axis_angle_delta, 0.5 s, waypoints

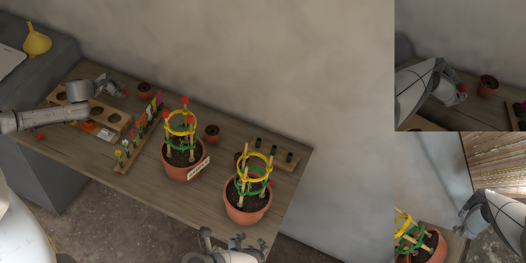R 508 -331 993, 72 33 -61, 39 -92 -3, 16, tips 15 28 134, 16 73 136, 7 47 80, -11 44 71. L 715 449 803, 51 -40 -77, -61 -79 0, 5, tips 16 -34 134, 17 -63 135, 7 -47 76, -11 -43 68. Base. Camera 92 -529 2041, 44 41 -80, 69 -73 0

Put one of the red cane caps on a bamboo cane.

right position: 0.0 0.0 0.0; gripper: 1.5; thumb: 0.0 0.0 0.0; index: 0.0 0.0 0.0; middle: 0.0 0.0 0.0; ring: 0.0 0.0 0.0
left position: -0.9 -7.1 9.0; rotation: 0.53 -0.65 -0.55 0.4; gripper: 0.0; thumb: 0.1 -1.5 -0.4; index: 0.2 1.5 -0.5; middle: 0.0 0.0 -0.5; ring: 0.0 -0.1 -0.5
base: 0.0 0.0 0.0
